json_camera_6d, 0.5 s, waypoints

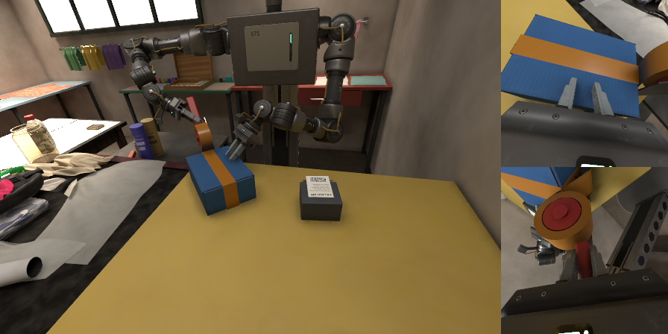R -230 -197 1012, 85 51 15, -27 17 95, 22. L -75 -44 898, -61 78 12, -44 -46 77, 30. Base. Camera 1366, -8 -84 -54
{"right": {"position": [-0.230, -0.197, 1.012], "rotation": [-0.457, 0.844, -0.279, -0.266, 0.169, 0.949], "gripper": 0.022}, "left": {"position": [-0.075, -0.044, 0.898], "rotation": [-0.658, -0.417, -0.627, -0.442, -0.461, 0.770], "gripper": 0.030}, "base": [0.000, 0.000, 0.000]}

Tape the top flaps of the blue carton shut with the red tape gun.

{"right": {"position": [-0.235, -0.198, 1.022], "rotation": [-0.446, 0.840, -0.309, -0.246, 0.217, 0.945], "gripper": 0.000}, "left": {"position": [-0.074, -0.035, 0.903], "rotation": [-0.672, -0.399, -0.625, -0.443, -0.460, 0.770], "gripper": 0.030}, "base": [0.000, 0.000, 0.000]}
